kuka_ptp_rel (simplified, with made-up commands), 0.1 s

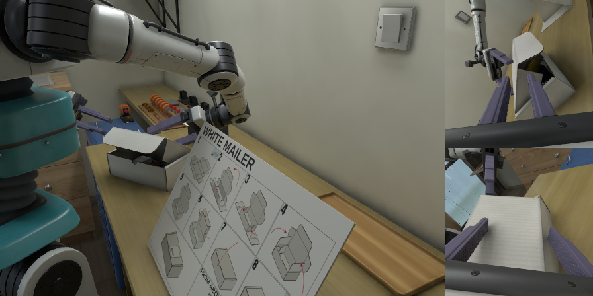R joints 73 17 -119 42 -2 76 -78, 479 -8 104, -35 86 -38, 76 3 -65, 110. L joints 7 59 -35 97 143 -54 29, 391 150 147, 16 -97 -20, -70 3 -71, 31. Torso joints 404. Base. Camera -289 -738 494, 77 51 -38, 54 -84 -3

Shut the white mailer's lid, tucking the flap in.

L: PTP_REL {A1 1.85, A2 2.38, A3 -1.91, A4 2.50, A5 -0.22, A6 -0.28, A7 8.59}
L: GRIP(0.4)
